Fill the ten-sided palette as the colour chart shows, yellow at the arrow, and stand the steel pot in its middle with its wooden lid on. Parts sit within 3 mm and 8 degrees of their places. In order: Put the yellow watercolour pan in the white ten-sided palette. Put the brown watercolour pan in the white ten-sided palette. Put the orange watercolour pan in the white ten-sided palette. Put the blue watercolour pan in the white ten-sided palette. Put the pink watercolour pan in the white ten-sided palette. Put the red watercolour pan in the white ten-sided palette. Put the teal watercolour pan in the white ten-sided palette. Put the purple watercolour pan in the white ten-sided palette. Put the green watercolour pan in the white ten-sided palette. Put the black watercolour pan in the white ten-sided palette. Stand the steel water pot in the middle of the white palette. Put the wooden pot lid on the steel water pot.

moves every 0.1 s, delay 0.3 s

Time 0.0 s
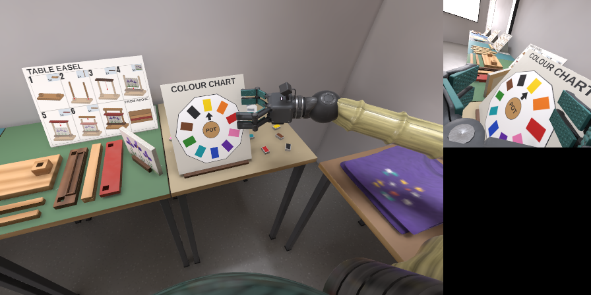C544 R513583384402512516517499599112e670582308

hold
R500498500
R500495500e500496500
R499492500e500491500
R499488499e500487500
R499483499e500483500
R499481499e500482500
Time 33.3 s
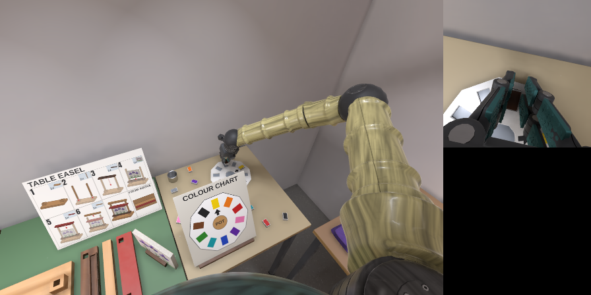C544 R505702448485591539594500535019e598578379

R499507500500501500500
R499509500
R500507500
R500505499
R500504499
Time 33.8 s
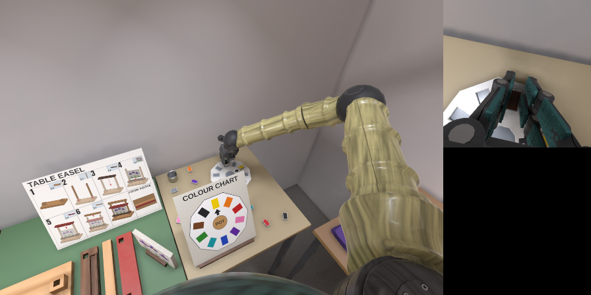C544 R505705448486591539594500534019e597580380

R500504500
R500502500500500500510
R500501500500500500507
R500499500
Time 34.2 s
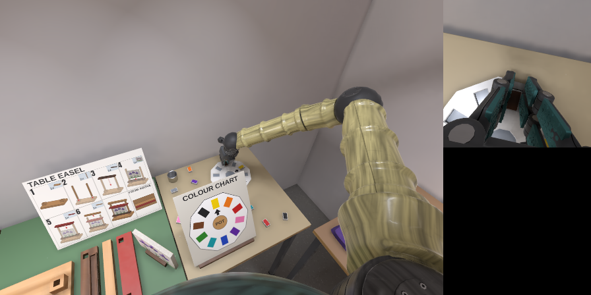C544 R505707448486591539594500534019e596581380

hold
hold
hold
hold
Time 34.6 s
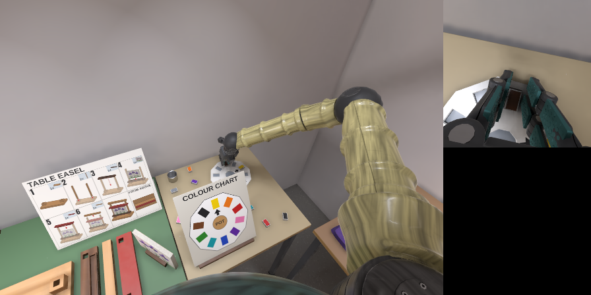C544 R505707448486591539594500534026e596581380

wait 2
R500490500
R497482499500499500512
R485482496
R470489491501499500500
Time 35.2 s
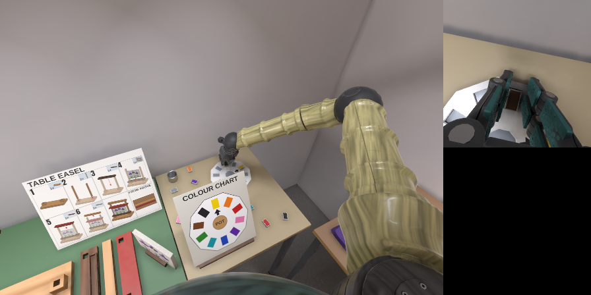C544 R505706448486591539594500534026e597580380

R456493490
R449496488501499499500
R448499487
R448502487501499500500e464509509
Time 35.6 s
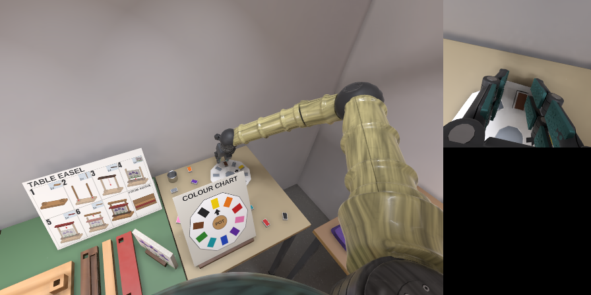C544 R496700446485591540594500535038e591578382

R448505487
R450508487500498501500
R460508490
R472508492501499500500
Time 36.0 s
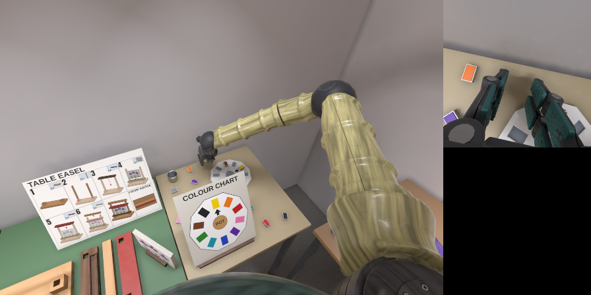C544 R474700441485590540593499536038e574581386

R486504495
R495501499
hold
hold
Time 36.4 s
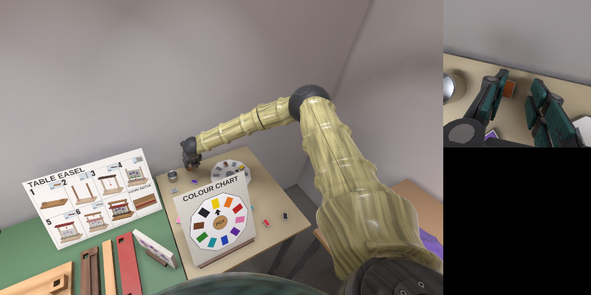C544 R458704436484590540593499538038e563584388

R498502502
R497505503500500501500
R497507503
R499508501
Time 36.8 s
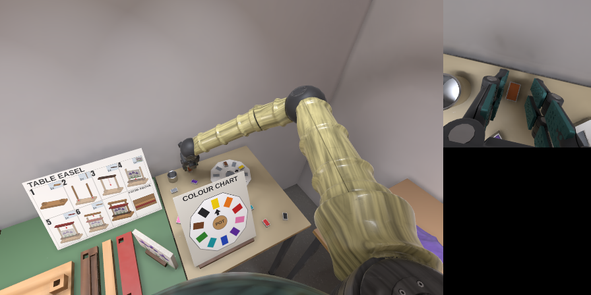C544 R458704437484590540593499538038e562584388

R500507500
R500506500500501500476
R500504500
hold
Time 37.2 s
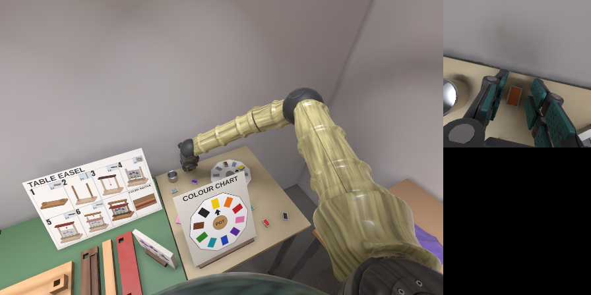C544 R457708438483590540593500538038e561587388

R500500500
hold
hold
hold
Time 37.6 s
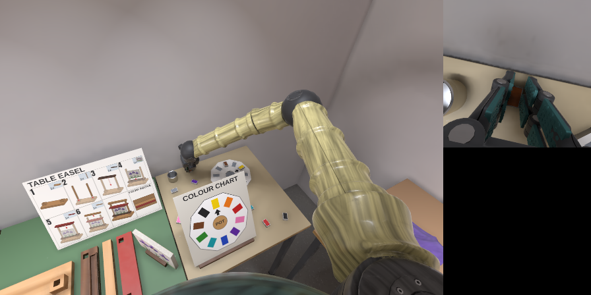C544 R457709438483590540593500537019e560588388

R500500499500500500490
hold
hold
hold
R499492500500496500500
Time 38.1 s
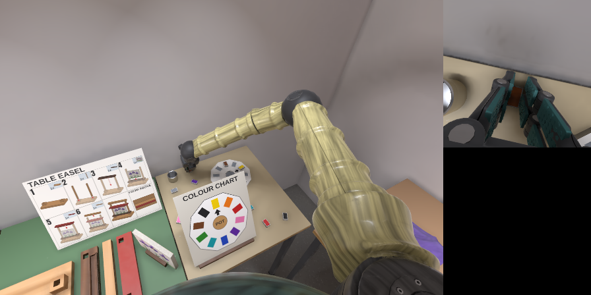C544 R457709438483590540593500537019e560587388

R501485500500491500500
R512484498500486500500
R525489496500482500500
R537491495500480500500
R544493495499480500500
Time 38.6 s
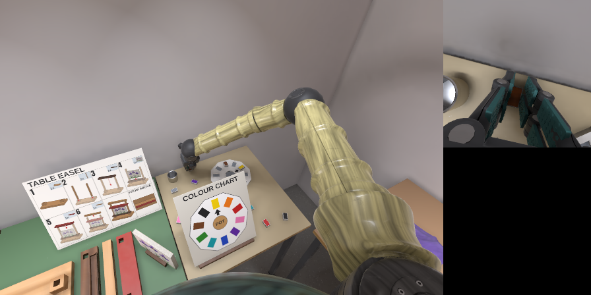C544 R459704437479590538588500548019e565583388

R547495494499480500500e545484490
R547497494499480500500e543487489
R547498493499481500500
R546497495500481500500
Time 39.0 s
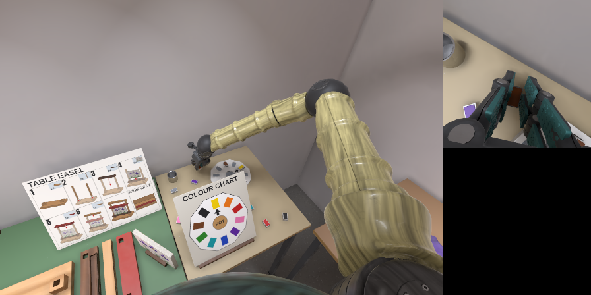C544 R476701435469590531570500572019e583575384

R545500494500481500500e530487488
R542498494499482500500e534494485
R543498494499482500500e545512479
R546499493499481500500e550521475
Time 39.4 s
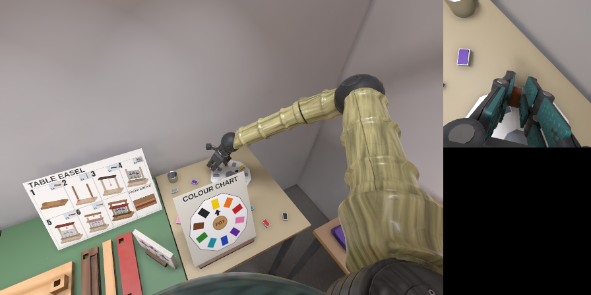C544 R494701433462590522549499587019e599570379

R548500494500481500500
R547504494500480500500
R539505495500481500500
R529504496500484500500
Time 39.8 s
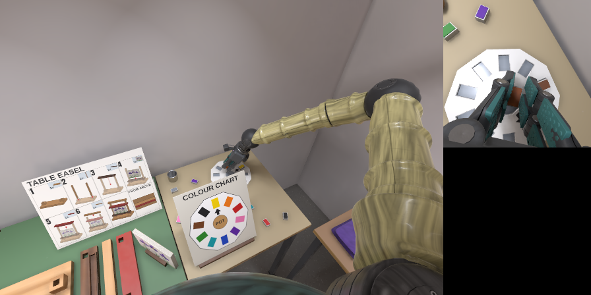C544 R513699431458590511524500597019e618575369

R516503497500489500500
R506502498
hold
hold
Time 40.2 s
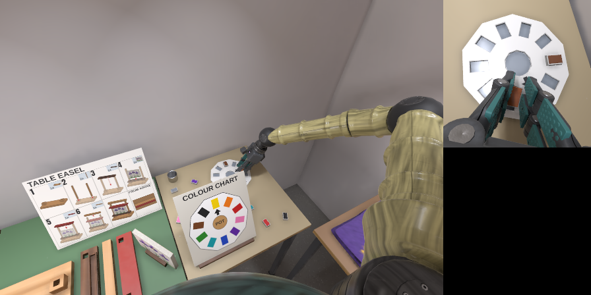C544 R529702429456590499497500600019e627580363

hold
hold
R500505500e495499503
R500509500
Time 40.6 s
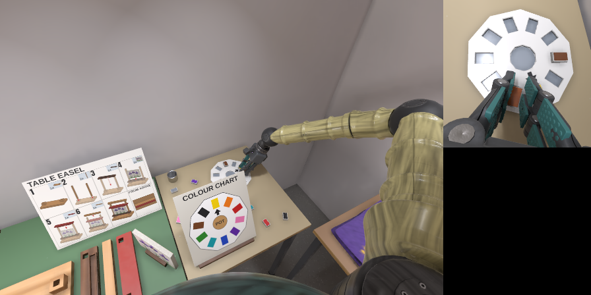C544 R530702429456590499497500600019e627581363

R499510500
R500509499
R500505500
R500504500
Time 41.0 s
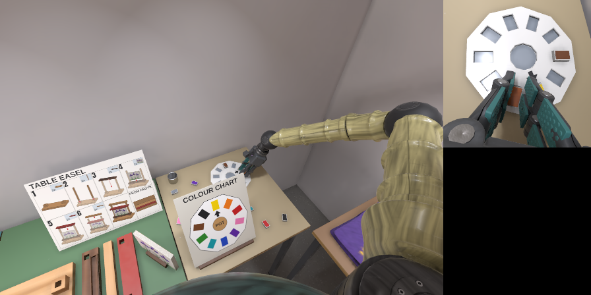C544 R530708429456590499497500600019e625584364

R500504500
R500504500500500500510
R500502500500500500507
R500499500
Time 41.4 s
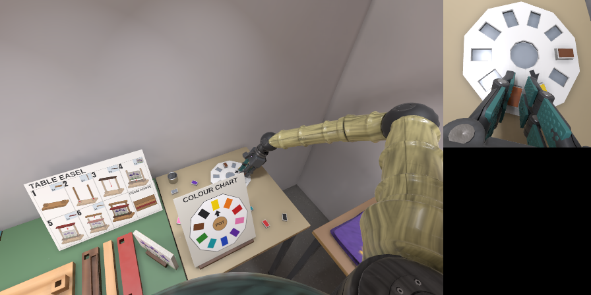C543 R530709429456590499497500600019e625584365

hold
hold
hold
hold
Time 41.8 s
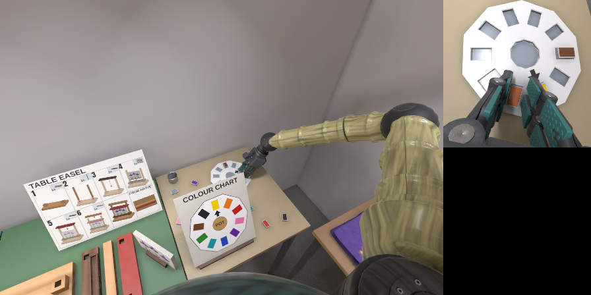C544 R530709429456590499497500600026e624584364

R499490500500500499500
R497481498500500497512
R486482490500499495500
R473488481500499494500
R461493474500499493500
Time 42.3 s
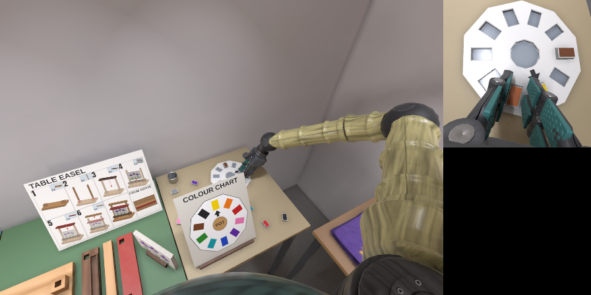C544 R529706428458591499497500600029e625582364

R455496469500498493500
R454498466500498493500
R455500465500498493500
R456501464500499493500
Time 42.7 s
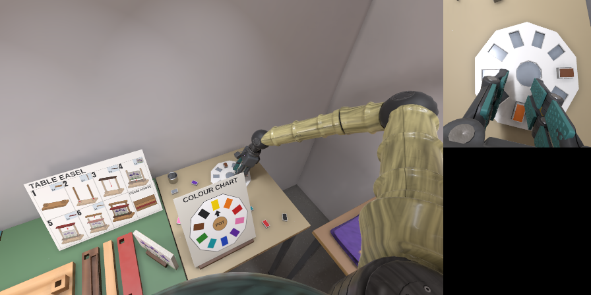C544 R517702420465594499495500600038e616575371

R457502463500499493500
R458501462501498493500
R459502460500498493500e452497516
R460501459500499493500
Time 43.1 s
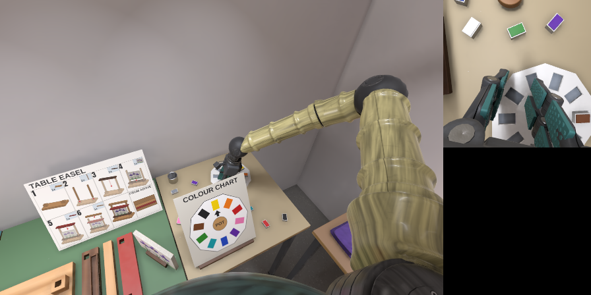C544 R498703405475597498493500600038e597569380

R462502459500499493500
R462504458501498494500
R464508459501498494500
R472509466500499494500
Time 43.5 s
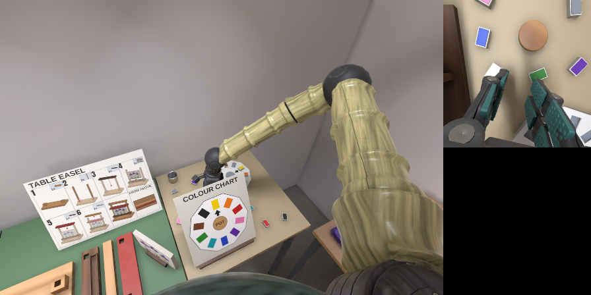C544 R478703385487599499491500600038e575566386

R480508477500499495500
R490505488e482508501
hold
hold
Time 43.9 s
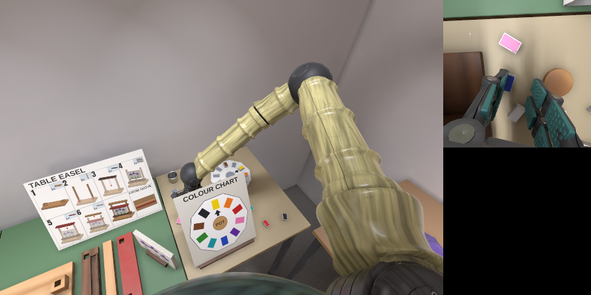C544 R467706372495600500489500599038e556568389

R500500500500500500500
R499501500
R499506500
R499512500500501500500
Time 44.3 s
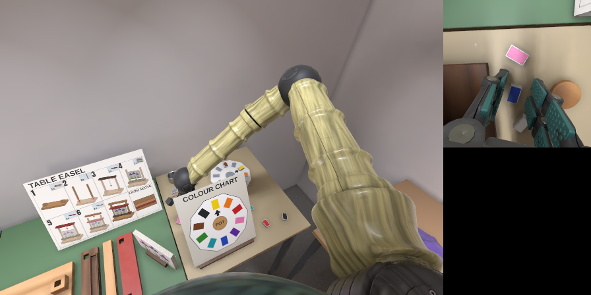C544 R465707370496600500489500599038e554569389

R500512500
R500507500500501500476
R500504500500500500500
hold
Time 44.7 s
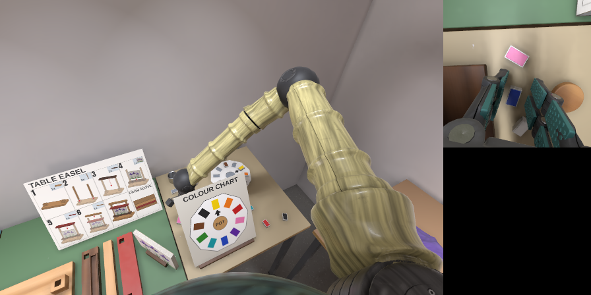C544 R465711370497600500490500599038e553572389

hold
hold
hold
hold
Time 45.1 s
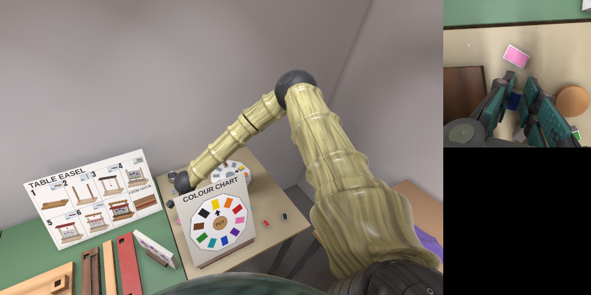C544 R465712370497600500490500599019e553573389

R500493499500498500490
R501486501500495500500
R507484510500492500500
R514487520500489500500
R520491530500488500500
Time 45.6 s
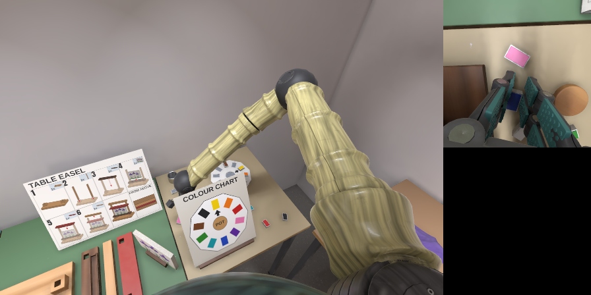C544 R465708371496600500485500599019e553571389

R523493537500488500500
R524495539499488500500e526496497
R525496539500489499500e525499497
R525497539501489499500
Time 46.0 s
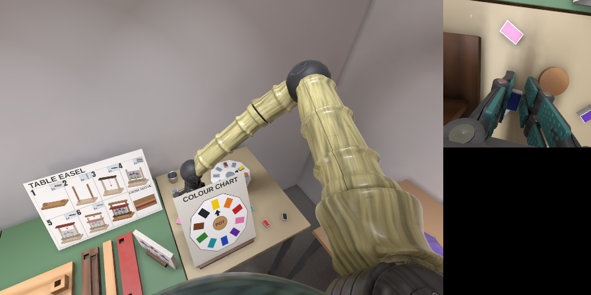C544 R473705382496600499469500595019e562565388

R525499539501488500500
R525501539500488500500
R524503538500489500500
R520505531500490500500
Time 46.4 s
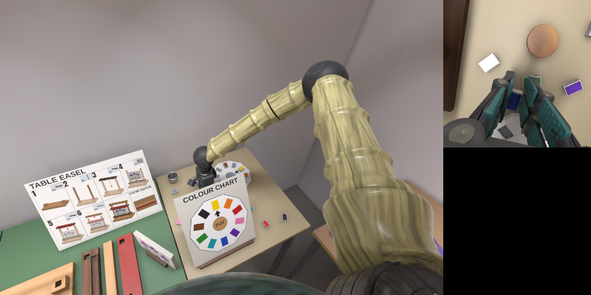C544 R484705399497600498453500588019e573566386

R515505521501491500500
R508502510501494500500
R502500503
hold
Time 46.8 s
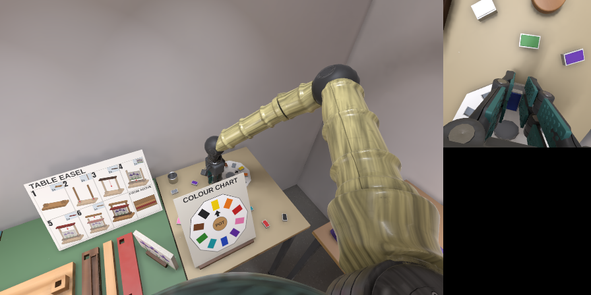C544 R493707413497600497440500580019e578568385

hold
hold
R499504500
R499509499
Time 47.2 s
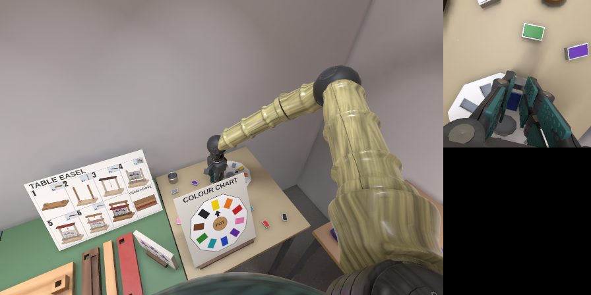C544 R493707414497600498438500579019e579568385

R499510499500501500500
R499507500
R500506500
R500505500
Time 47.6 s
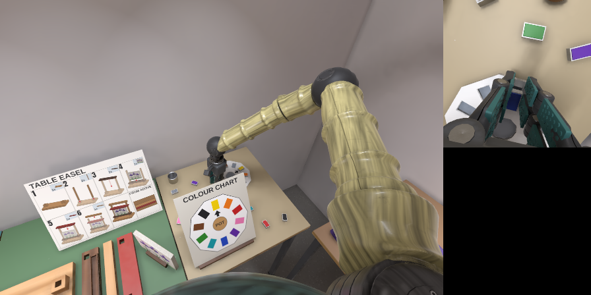C544 R493710414497600498439500579019e578570385

R500505500
R500505500500500500510
R500504500500500500507
R500502500
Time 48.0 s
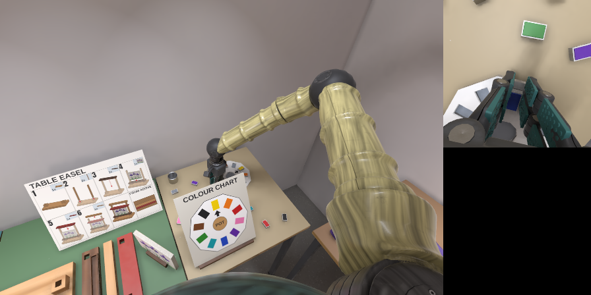C543 R493711414497600498439500579019e577571386

hold
hold
hold
hold
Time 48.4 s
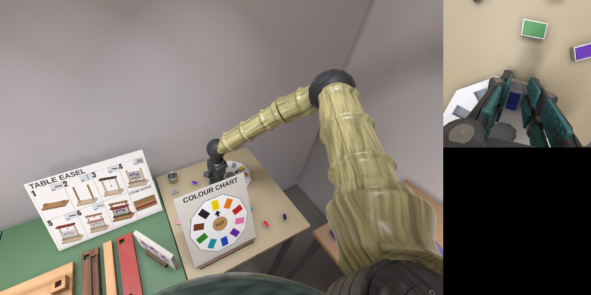C544 R493711414497600498439500579026e577571386

hold
hold
R499490500500503500500
R497482499500506500524
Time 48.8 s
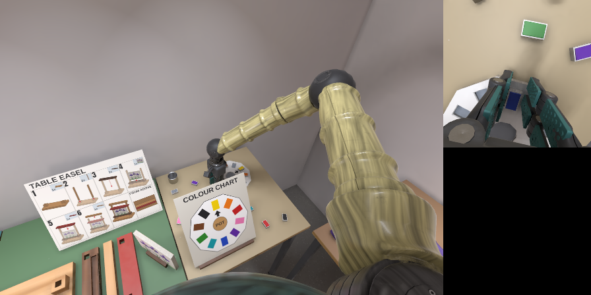C544 R493711414497600498439500579026e577571386

R490482490500510500500
R481488479500513500500
R472493471500514500500
R467496465499514500500
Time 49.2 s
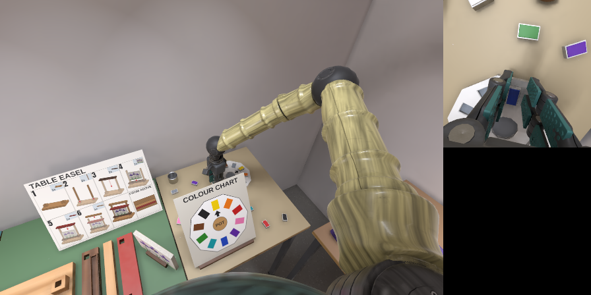C544 R491706412497600498446500584040e577568386

R466498463499514500500
R467499463500514499500
R467500463500514499500
R466501464500514500500
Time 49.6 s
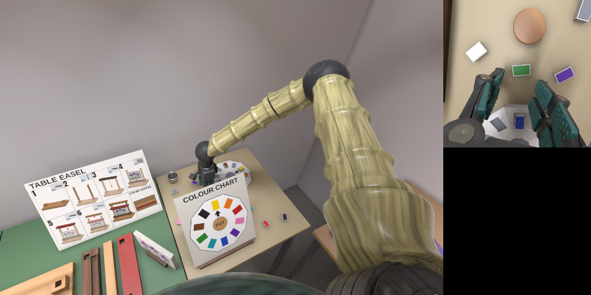C544 R478704398497600499466500594050e567565387

R467501464500514501500
R468501463500514500500e470507501
R468504464500514500500
R468507465500513500500
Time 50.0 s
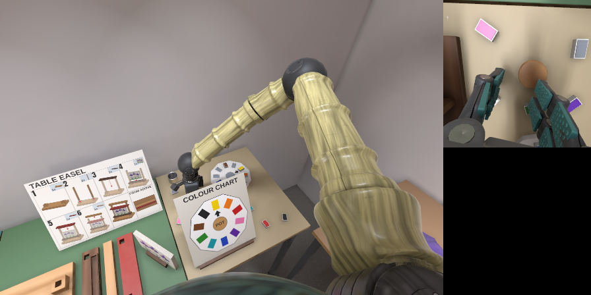C544 R464704382497600500486500599050e553565388

R475508472500512500500
R482507480500511501500
R491504490
hold
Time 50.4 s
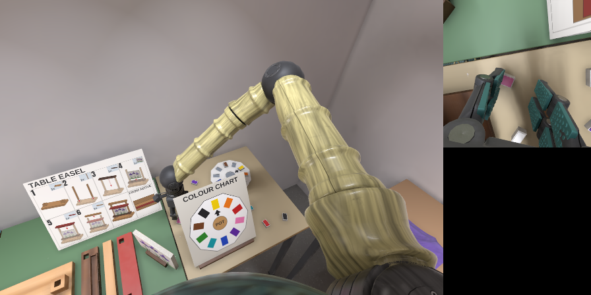C544 R451706367497600501509500600050e540568388

R500500500499500500500
hold
hold
R499505500501501500500
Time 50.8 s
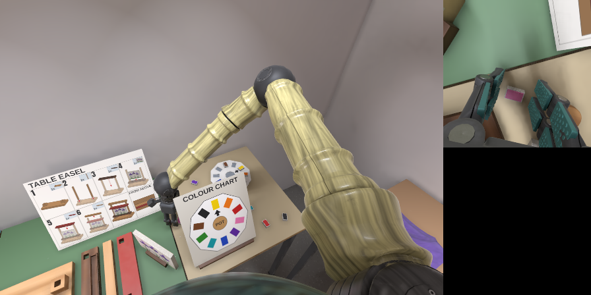C544 R449707365497600500512500599050e537570388

R499511501
R499511501
R499507500500500500476
R500504499
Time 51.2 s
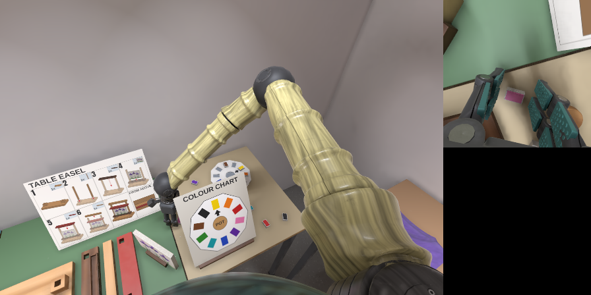C544 R448709366497600501513500599050e536571388

R500502499
R500501500
hold
hold
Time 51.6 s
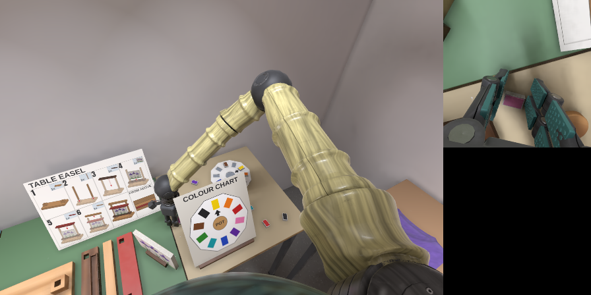C544 R448712366497600501513500599031e535573388

hold
R500501500500500500490
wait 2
R505492503500498500500
R513483508500496500500
